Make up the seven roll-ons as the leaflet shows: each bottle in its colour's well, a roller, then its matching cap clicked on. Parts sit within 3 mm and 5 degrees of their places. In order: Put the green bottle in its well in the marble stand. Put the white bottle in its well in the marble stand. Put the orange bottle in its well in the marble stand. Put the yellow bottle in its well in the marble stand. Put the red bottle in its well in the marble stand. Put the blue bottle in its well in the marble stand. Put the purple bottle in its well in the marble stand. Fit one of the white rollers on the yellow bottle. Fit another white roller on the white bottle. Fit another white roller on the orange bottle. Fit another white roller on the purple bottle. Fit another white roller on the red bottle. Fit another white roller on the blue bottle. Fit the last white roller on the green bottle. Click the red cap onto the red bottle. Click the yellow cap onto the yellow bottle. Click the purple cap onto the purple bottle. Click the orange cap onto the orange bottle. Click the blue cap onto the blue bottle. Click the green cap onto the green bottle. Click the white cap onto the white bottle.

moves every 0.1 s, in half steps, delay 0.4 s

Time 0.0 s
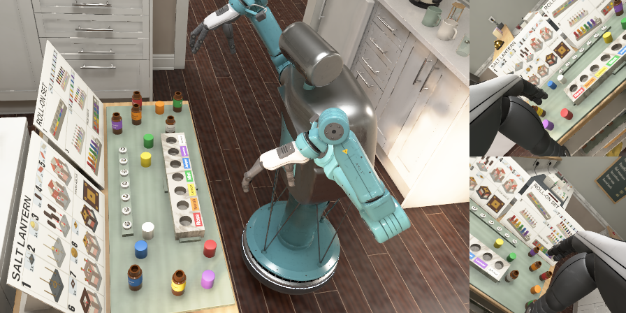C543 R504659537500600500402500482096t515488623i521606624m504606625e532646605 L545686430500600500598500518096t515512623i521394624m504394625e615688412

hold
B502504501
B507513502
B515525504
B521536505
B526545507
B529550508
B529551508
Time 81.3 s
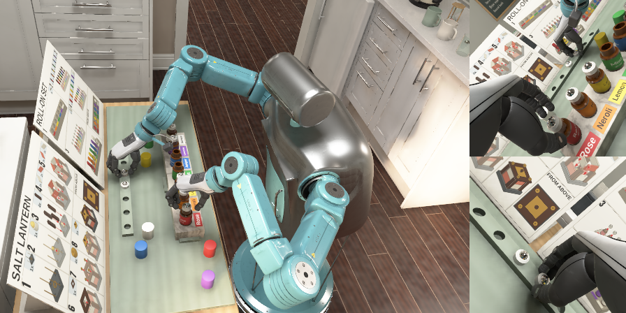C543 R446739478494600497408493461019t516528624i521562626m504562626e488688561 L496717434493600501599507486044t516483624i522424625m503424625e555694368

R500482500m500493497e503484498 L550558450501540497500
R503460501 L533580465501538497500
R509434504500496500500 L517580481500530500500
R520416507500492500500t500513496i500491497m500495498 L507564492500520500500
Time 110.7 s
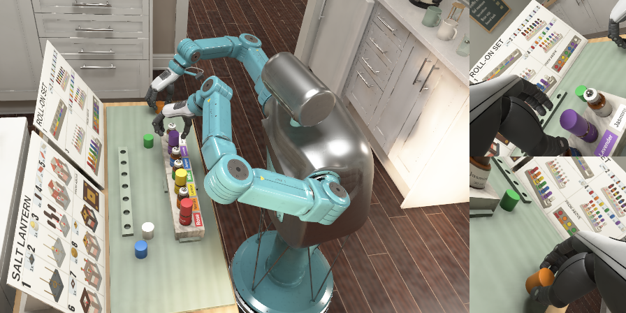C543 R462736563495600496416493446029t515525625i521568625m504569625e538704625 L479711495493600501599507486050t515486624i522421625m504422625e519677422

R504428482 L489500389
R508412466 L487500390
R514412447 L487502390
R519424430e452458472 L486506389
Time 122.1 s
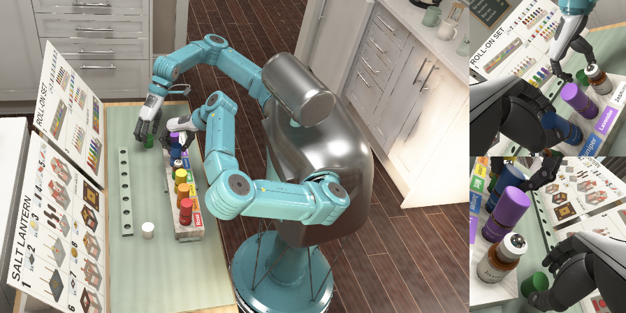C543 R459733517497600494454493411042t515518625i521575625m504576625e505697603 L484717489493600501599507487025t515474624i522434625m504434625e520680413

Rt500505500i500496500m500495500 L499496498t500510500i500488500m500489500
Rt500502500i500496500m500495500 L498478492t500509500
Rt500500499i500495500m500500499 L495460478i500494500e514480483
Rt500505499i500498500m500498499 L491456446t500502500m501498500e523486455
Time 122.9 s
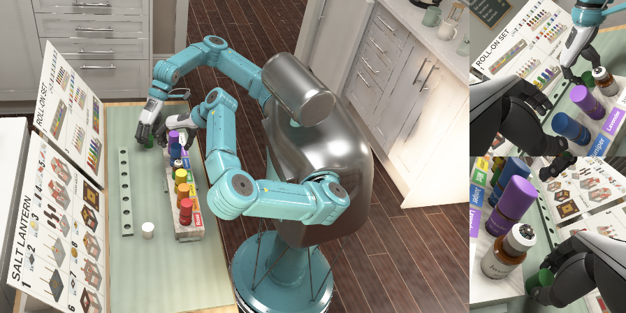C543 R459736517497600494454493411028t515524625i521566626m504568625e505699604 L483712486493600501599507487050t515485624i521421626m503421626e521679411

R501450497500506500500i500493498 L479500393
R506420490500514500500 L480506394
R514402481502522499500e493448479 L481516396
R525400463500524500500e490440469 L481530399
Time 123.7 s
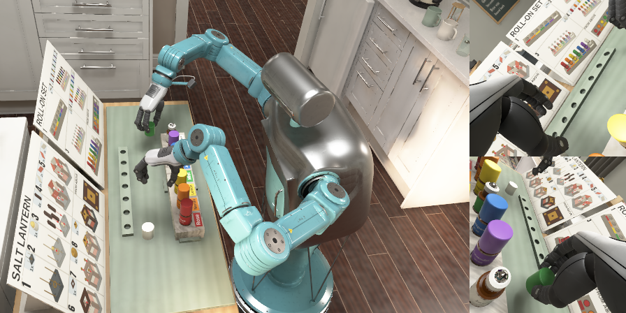C543 R461718514496600495444493417025t515527624i521566625m504568625e505691601 L474709443493600501599507487050t515486624i521421626m504421626e538686382

R564490405500524500500e482444414 L498556485
R564500405500524500500e488444404 L500532496
R561504409498524501500
R548514430497520499500
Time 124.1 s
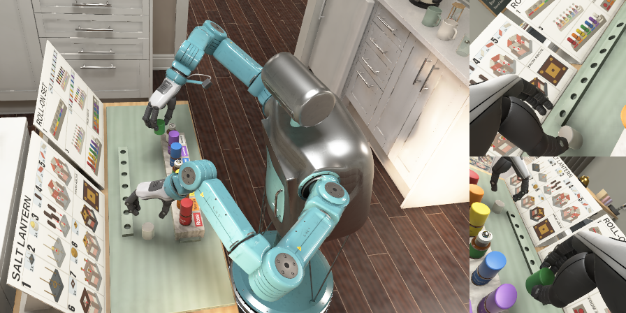C543 R471706498495600495430493429025t515527624i521566625m504568625e501679590 L472724428493600501599507487050t515486624i521421626m504421626e547695373

R530522456497512499500
R514518481500506500500
R505508493500502500500t501514496i500493498
Rt500511497i500494499m500495499
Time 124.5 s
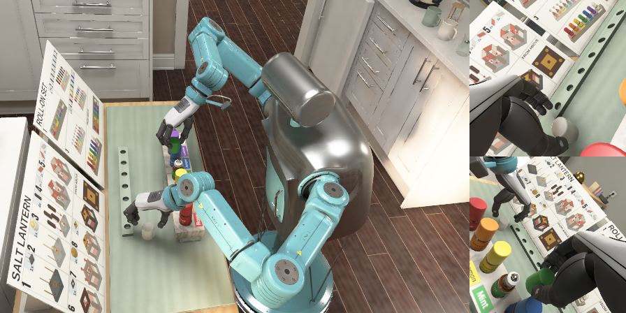C543 R484706479494600496419493442025t515527624i521566625m504567625e498667570 L472730427493600501599507487050t515486624i521421626m504421626e549699371

hold
hold
R500516500t501517495i499490497m501493497
R500534500t502522494i499487496m501491497
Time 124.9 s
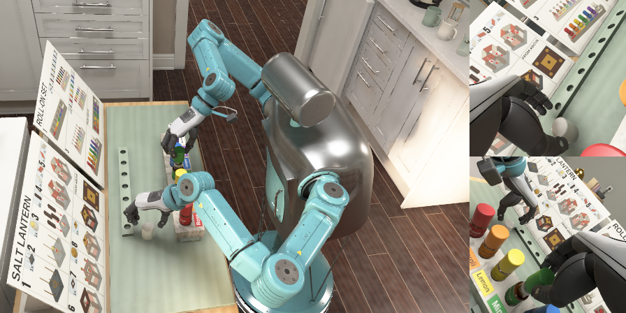C543 R487709475494600496416493446025t515527624i521566625m504567625e498665563 L472729427493600501599507487050t515486624i521421626m504421626e549699371

R499540498t502522493
R500538500i499487496
R500528500
R500522500
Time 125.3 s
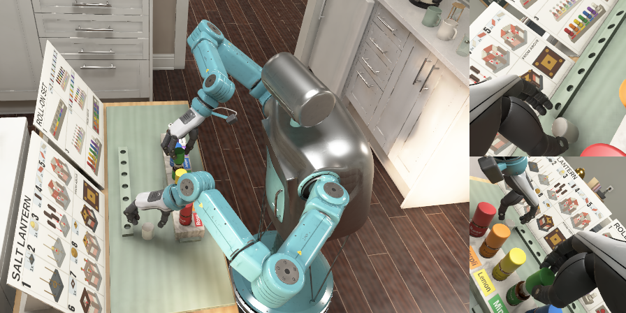C543 R487711475494600496416493446025t515527624i521566625m504568625e497666563 L472729427493600501599507487050t515486624i521421626m504421626e549699371

R500516500
R500516500t502525492i499485495m500490496
R498516501t503527490i499483494m500489496
R498512501t503530489i499481494m500488496
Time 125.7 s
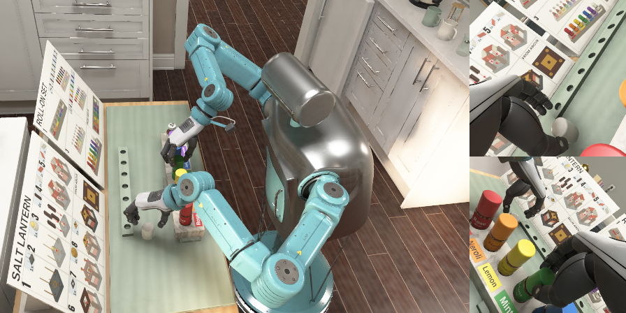C543 R487717475494600496416493446025t515527624i521566625m504568625e495669562 L472729427493600501599507487050t515486624i521421626m504421626e549699371

R498500501
R498490501e506488503
R498490501
Rt503528490i499484494m501490496
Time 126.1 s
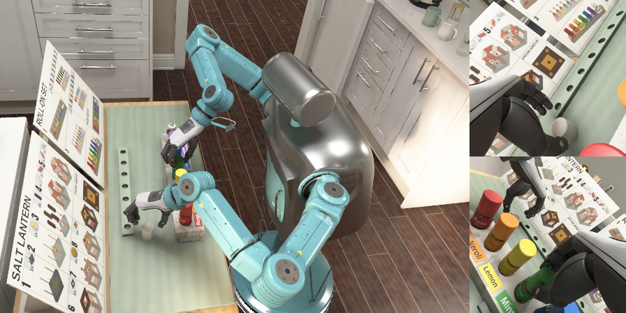C543 R487718474494600495416492446024t515528624i521566625m504567625e495669562 L472729427493600501599507487050t515486624i521421626m504421626e549699371

Rt502522493i499487496m501492497
R500498500 L500500500
hold
hold
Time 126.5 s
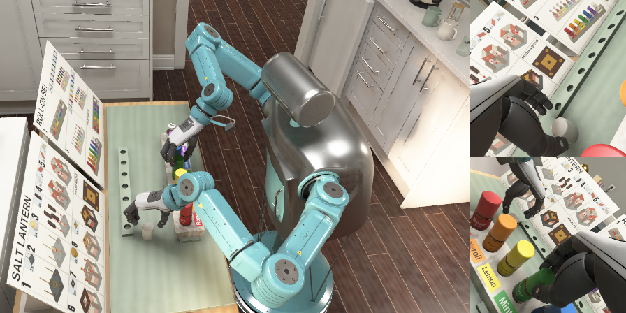C543 R487717475494600496416493446024t515527624i521565625m503567625e496668562 L472729427493600501599507487050t515486624i521421626m504421626e548699371

hold
R500504500t501511497i500493498m501496498 L500516500t500494500i500505500m500505500
R500508500t500499500i500499500m500499500 L498532501
Ri500501500m500501500 L498536501i500505500m500505500
Rt500499500i500502500m500502500 L500530500t500496500i500506500m500505500
Rt500499500i500503500m500503500 L500518500t500496500i500506500m500505500
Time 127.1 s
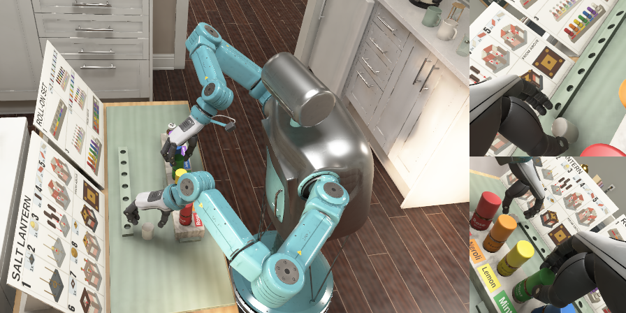C543 R487716475494600496416493446024t515527624i521566625m503567625e496668562 L472729427493600501599507487050t515486624i521421626m504421626e549699371

Rt500498500i500503500m500503500 L500506500i500506500m500505500
Rt500491500i500508500m500508500 Lt500496500i500506500m500506500
R499498503t500490500i500510500m500510500 Lt500496500i500506500m500505500
R496480509m501507500 Lt500496500i500506500m500506500
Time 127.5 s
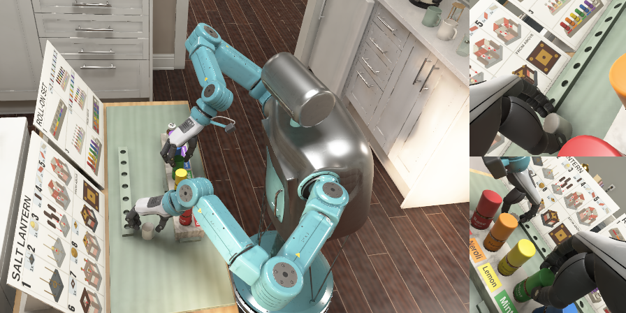C543 R487717475494600496416493446028t515525625i521567625m503569626e496668562 L471736427493600501599507487038t515480624i521427626m504427626e549702371

R492462523 Lt500498499i500502499m500501499
R482456551 Lt501492498i500505498m500503498
R476462580 Lt501485496i500508497m500504498
R469470597 Lt501483496i500509497m500505498
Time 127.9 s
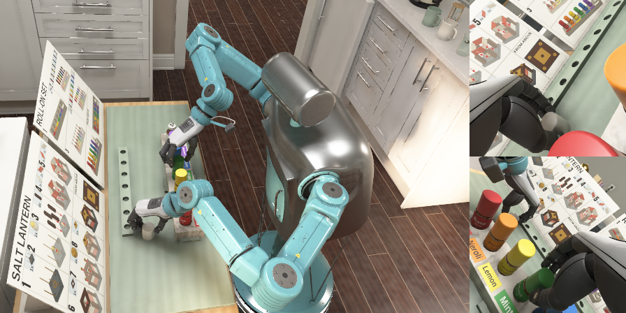C543 R487717475494600496416493446042t515518625i521575625m503576626e496668563 L471736427493600501599507487028t515477624i521434626m504433626e549702371

R467476601e528524596 L500496500i500510497
R467484601e534526591 L499476503t501487498i500508498
R467486601e537532587 L498450505t501490498i499506499m500504499
R465488602e538538582 L502424520
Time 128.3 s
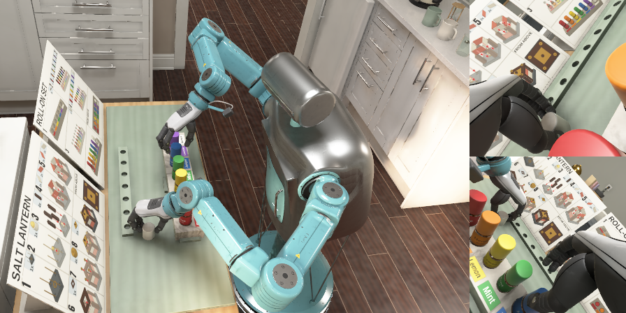C543 R484709485494600496416493446050t515514625i521579625m504579626e498668574 L471736427493600501599507487026t515476624i521435625m504434625e549702371

R465490602e542536573 L503408535i499507498
R468492603 L502408558
R468492603 L504420578
R465492602 L507440595e448448559
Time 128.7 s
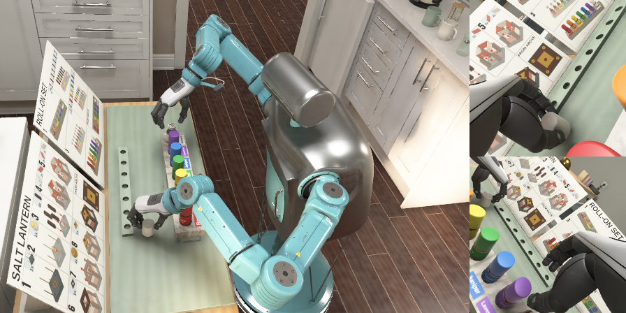C543 R477705506494600496416493446050t515514625i521579625m504579626e505675594 L471731427493600501599507487026t515475624i522435625m504434625e548700371

R465494602 L507456604e451448564
R467496601 L505470609
R469498597 L507480612t501487497
R475500578 L507488615t501486497i500508498
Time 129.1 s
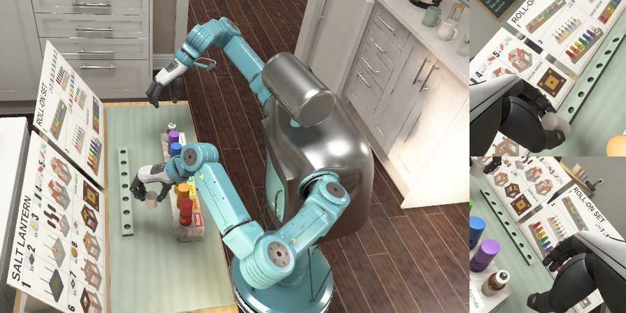C543 R470703528494600496416493446050t515514625i521579625m504579626e515683608 L472713439493600501599507487026t515476624i521436625m504434625e540690378

R482504554 L506496613t501484496i500510497m500505498
R490504528 L507500612
L508500614e469476593
L507500615e479474598
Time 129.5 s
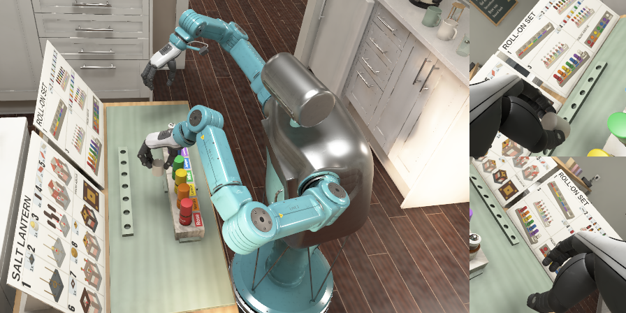C543 R463702549494600496416493446050t515514625i521579625m504579626e523690616 L474706462493600501599507487026t515476624i521436625m504434625e530681393

R500500500 L507500615
L507502612e494476604
L507502608e509466598
L507512583e517464575
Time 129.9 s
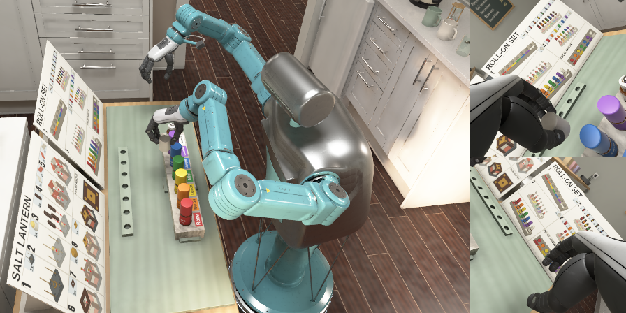C543 R461703557494600496416493446050t515514625i521579625m504579626e525693618 L475705486493600501599507487025t515475624i522436625m504434625e522676413

L502524554e515476547
L499518523
hold
L500500500
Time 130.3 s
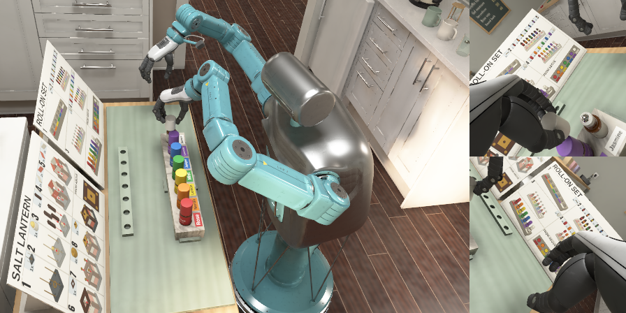C543 R461703557494600496416493446050t515514625i521579625m504579626e525692618 L477705510493600501599507487025t515475624i522436625m504434625e521670435

hold
hold
L500500500t502477493i499515495m501508497
L498504501t503470489i499519493m501510496
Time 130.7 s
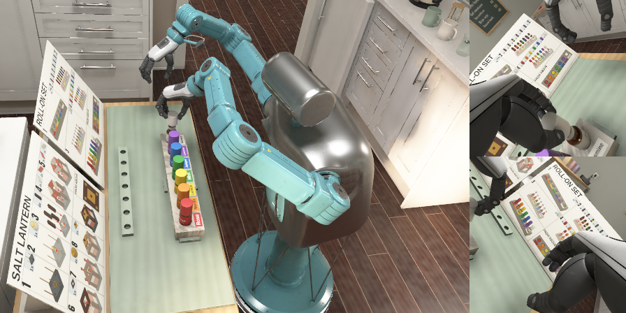C543 R461703557494600496416493446050t515514625i521579625m504579626e525692618 L477709517493600501599507487025t515475624i522436625m504434625e523667441

L498518501
L500532500t503469489i498520493m500511496
L500538500t503470489
L500536500
L500528500
L500522500
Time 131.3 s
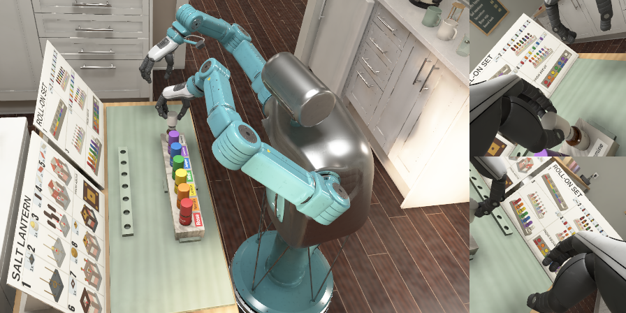C543 R461703557494600496416493446050t515514625i521579625m504579626e525692618 L477710517493600501599507487024t515474624i522436625m504434625e522668441

L500516500
L499518498
hold
L500514500
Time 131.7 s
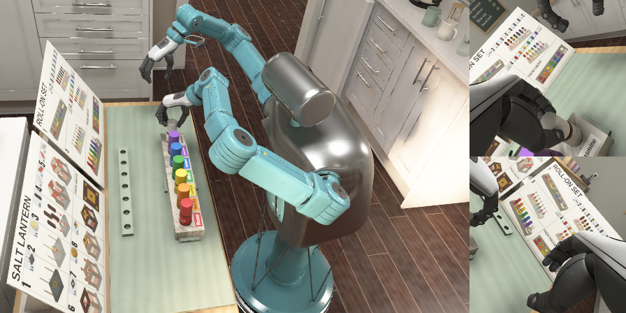C543 R461703557494600496416493446050t515514625i521579625m504579626e525692618 L477717517493600501599507487024t515474624i521436625m503434625e520671441

L500502500
L500492500
L500490500
hold
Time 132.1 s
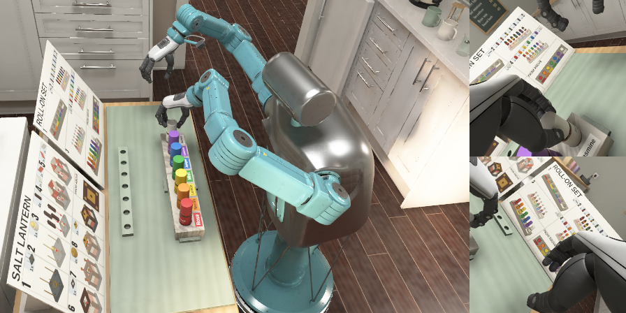C543 R461703557494600496416493446050t515514625i521579625m504579626e525692618 L477718517492600502599508487024t515474624i521436625m503434625e520672441

hold
hold
hold
L499502498t501484496i500511497m501506498
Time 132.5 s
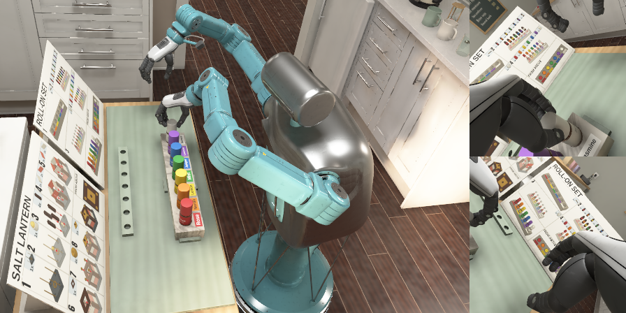C543 R460703557494600496416493446050t515514625i521579625m504579626e525692618 L477717517493600501599507487024t515474624i521436626m503434625e520671441

L500506500t500501500i500501500m500501500
Li500499500m500499500
Lt500501500i499498500m500498500
L500500500t500501500i500497500m500497500
Lt500502500i500497500m500497500
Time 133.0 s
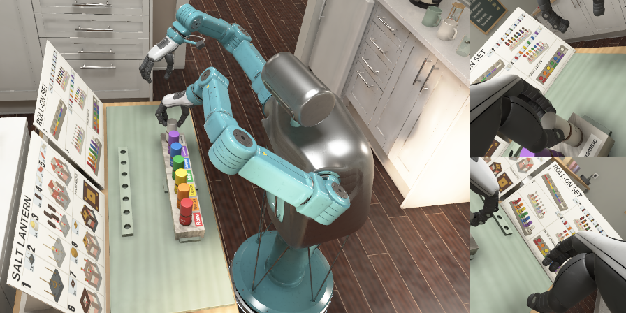C543 R461703557494600496416493446050t515514625i521579625m504579626e525692618 L477717517493600501599507487025t515474624i521435626m504434625e520671441

Lt500507500i500490500m500492500
L501498497t500511500i500487500m500488500
L504482486t500513500i500485500m501486500e507486487
L508466473t500509500e511478474
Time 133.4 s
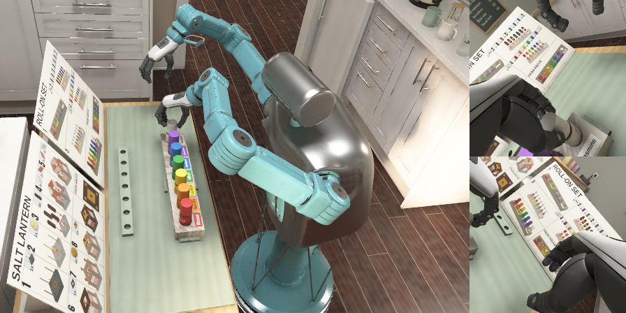C543 R461703557494600496416493446050t515514625i521579625m504579626e525692618 L477717517493600501599507487030t515477624i521433626m503431626e520672441

L516460443e512478443
L524462416e517478415
L527468400e521484402
L528472398e527488400
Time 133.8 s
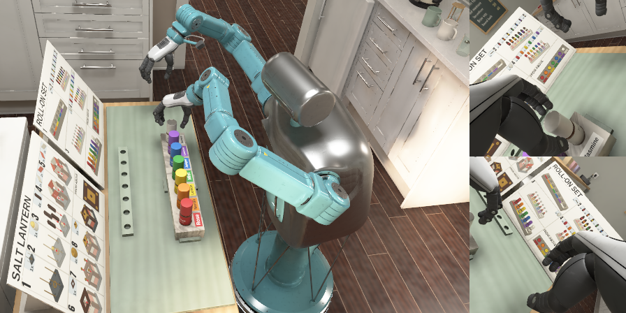C543 R460703557494600496416493446050t515514625i521579625m504579626e525692618 L478715515493600501599507487055t515488624i521418626m504418626e521671440

L528476398e532496400
L530480397e537502402
L529482395e544506402
L529480395e549510407
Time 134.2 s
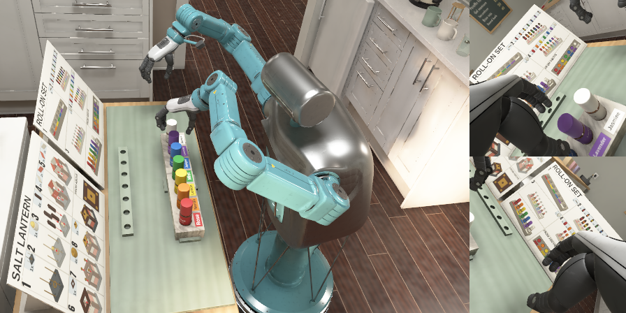C543 R461703557494600496416493446050t515514625i521579625m504579626e525693618 L483707498492600502599508487061t515491624i521415626m504415626e524666424

L529482395e555514410
L530484397
L530484397
L530484397
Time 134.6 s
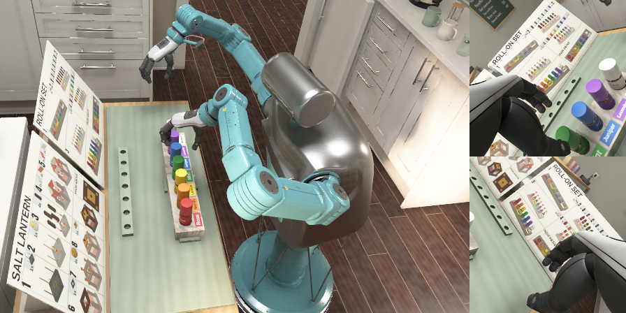C543 R460703557494600496416493446050t515514625i521579625m504579626e525693618 L488703476492600502599508487061t515491624i521415626m504415626e532666403

L530482397
L527482396e576530439
L527484396e578530447
L530484397
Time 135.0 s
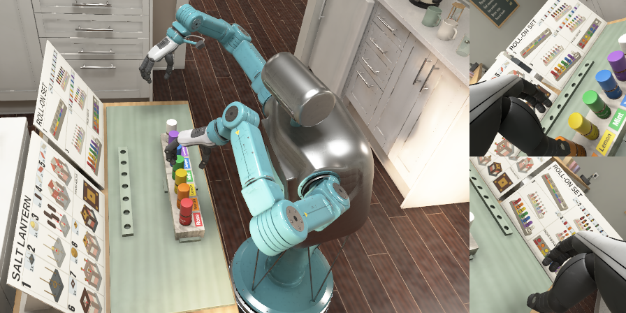C543 R460703557494600496416493446050t515514625i521579625m504579626e525692618 L495699454492600502599508487061t515491624i521415626m504415626e544670384

L530486397
L527490400
L522494419
L515498444
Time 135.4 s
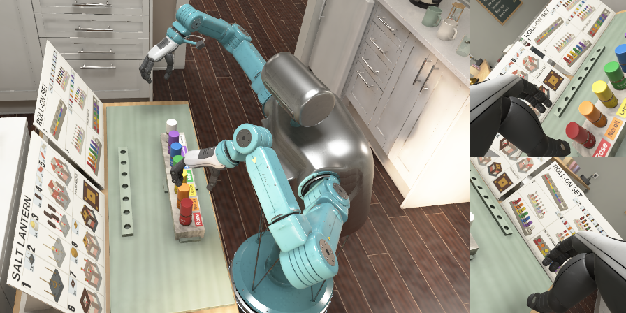C543 R461703557494600496416493446050t515514625i521579625m504579626e525692618 L501696432492600501599508487061t515491624i521415626m504415626e560677371

L508500473
L501500490
L499500498
hold
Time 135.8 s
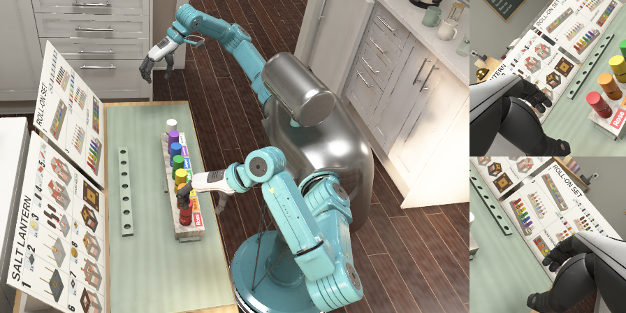C543 R461703557494600496416493446050t515514625i521579625m504579626e525692618 L506694413492600501599508487061t515491624i521415626m504415626e574686364

hold
hold
hold
hold
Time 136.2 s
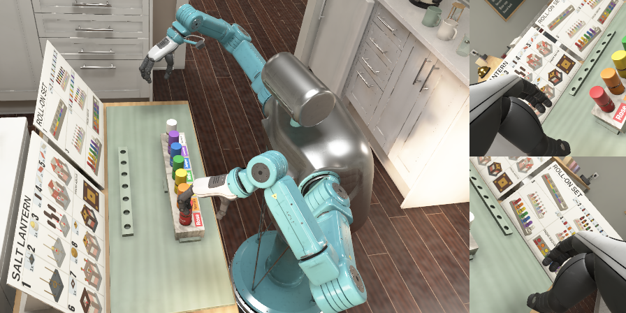C543 R461703557494600496416493446050t515514625i521579625m504579626e525692618 L506694410493600501599507487061t515491624i521415626m504415626e577687363

hold
hold
hold
hold
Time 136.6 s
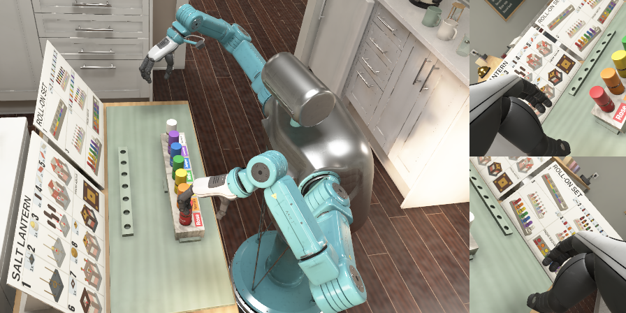C543 R461703557494600496416493446050t515514625i521579625m504579626e525692618 L506694411493600501599507487061t515491624i521415626m504415626e577687363

hold
hold
hold
hold
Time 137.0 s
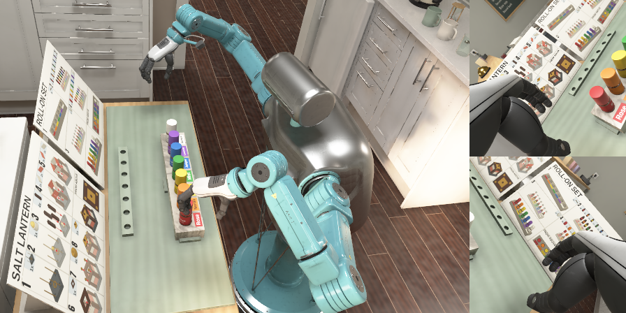C543 R461703557494600496416493446050t515514625i521579625m504579626e525692618 L506694411493600501599507487061t515491624i521415626m504415626e577687363

done
